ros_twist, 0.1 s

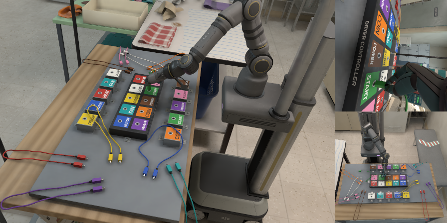R 513 165 93, 38 -56 -74, 84 54 2, 0, tips 11 34 105, 15 48 107, 5 36 56. Base. Camera 342 1168 780, 6 -77 -63, -98 -15 9

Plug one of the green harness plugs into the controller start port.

twist: {linear: {x: -0.003, y: -0.001, z: -0.014}, angular: {x: 0.00, y: 0.00, z: 0.00}}
gripper: {position: 0.000}
thumb: {thumb_x: 0.000, thumb_y: 0.000, thumb_z: 0.000}
index: {index_x: 0.000, index_y: 0.000, index_z: 0.000}
middle: {middle_x: 0.000, middle_y: 0.006, middle_z: -0.016}
cmd_vel: {linear: {x: 0.000, y: 0.000}, angular: {z: 0.00}}
